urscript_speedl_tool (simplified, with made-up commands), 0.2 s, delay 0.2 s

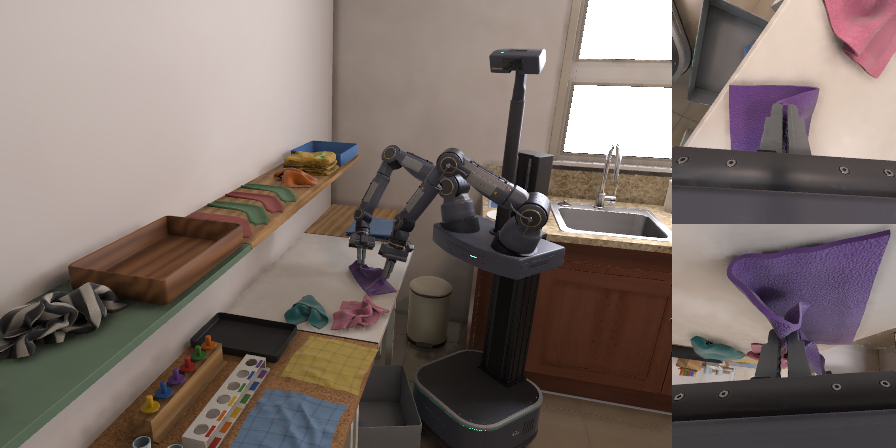R 123 870 1989, -5 71 -71, 98 16 9, 6. L 216 851 1818, -29 94 -19, -89 -34 -31, 3. Base. Camera 1670, 0 33 94, 100 -1 0

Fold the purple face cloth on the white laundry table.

right: speedl(in_tool([0.028, 0.031, 0.018, 0.07, -0.03, -0.06]), a=5)
right: rq_move(240)
left: speedl(in_tool([0.000, -0.064, 0.042, -0.22, 0.04, -0.04]), a=5)
left: rq_move(255)
set_base([0.000, 0.000, 0.00])
